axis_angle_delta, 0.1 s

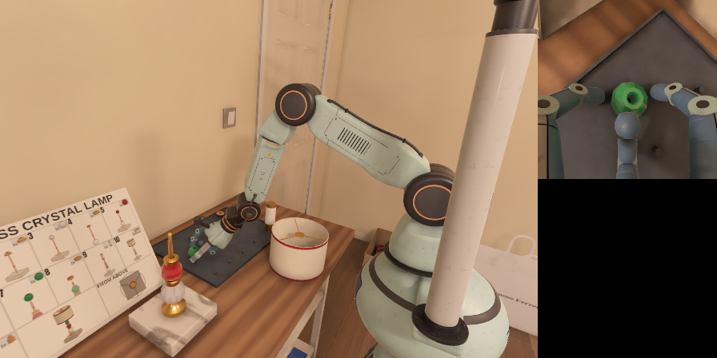R 604 125 17, 57 30 -77, 32 -94 -14, 49, tips 0 -37 139, 34 19 146, 18 -10 95. Base. Camera 13 726 612, 46 -81 -35, -86 -51 7

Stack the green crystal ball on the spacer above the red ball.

position: 0.0 0.0 -0.3; rotation: -0.39 -0.90 0.21 0.1; gripper: 4.8; thumb: 0.0 0.2 -0.2; index: 0.0 0.0 0.0; middle: 0.0 0.0 0.0
base: 0.0 0.0 0.0
